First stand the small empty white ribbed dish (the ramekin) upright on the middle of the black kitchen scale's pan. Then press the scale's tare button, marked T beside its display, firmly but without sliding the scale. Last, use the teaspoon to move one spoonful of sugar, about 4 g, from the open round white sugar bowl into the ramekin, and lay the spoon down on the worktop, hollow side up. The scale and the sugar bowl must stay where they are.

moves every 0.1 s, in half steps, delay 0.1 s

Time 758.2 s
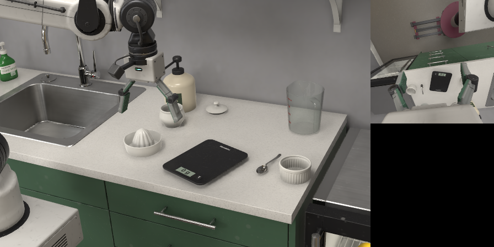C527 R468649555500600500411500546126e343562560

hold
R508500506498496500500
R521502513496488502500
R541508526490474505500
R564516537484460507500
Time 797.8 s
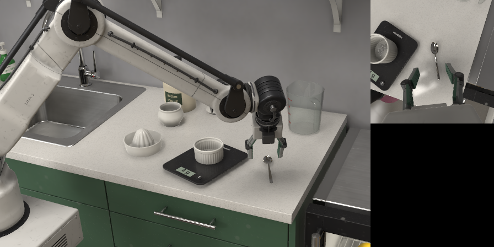C527 R539705605501591541600500498070e429587567

R452440470
R467458478
R481478489
hold
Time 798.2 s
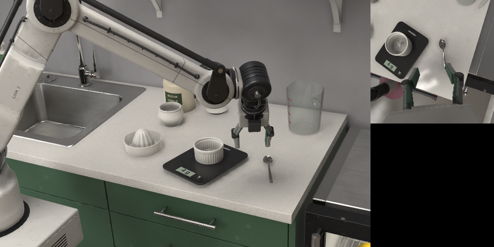C527 R531695600501591542600500498070e420580565

R498498500
hold
hold
hold
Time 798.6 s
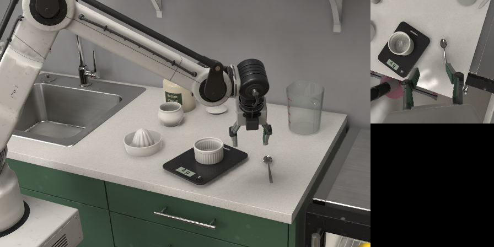C527 R531694600501591542600500498070e420580565

hold
hold
hold
hold
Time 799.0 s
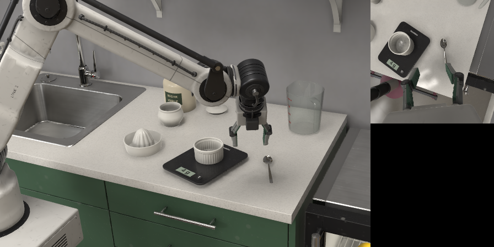C527 R531694600501591542600500498070e420580565

hold
hold
hold
hold
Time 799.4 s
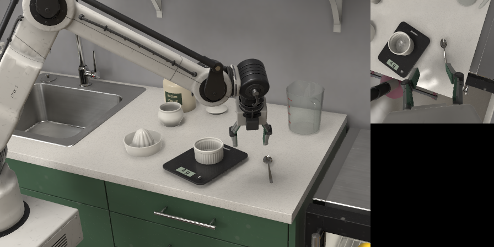C527 R531694600501591542600500498070e420580565

done
